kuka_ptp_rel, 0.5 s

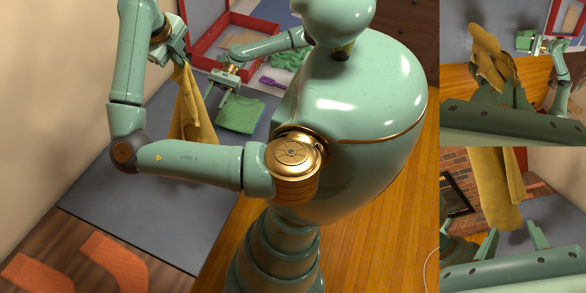R joints 35 56 -58 97 148 -59 -76, 397 -154 1032, 3 93 -37, 100 -3 1, 56. L joints 84 18 -47 98 154 -136 -56, 391 26 1330, -16 -44 -88, -14 -88 46, 3. Torso joints 470. Base. Camera 0 624 1862, 27 -57 -78, -90 -44 1

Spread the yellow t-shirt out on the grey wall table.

R: PTP_REL {A1 -9.34, A2 2.08, A3 2.81, A4 11.19, A5 -8.01, A6 23.28, A7 -3.88}
R: GRIP(53.2)
L: PTP_REL {A1 0.05, A2 -0.06, A3 -0.02, A4 -0.08, A5 -0.01, A6 0.00, A7 -0.01}
L: GRIP(6.0)
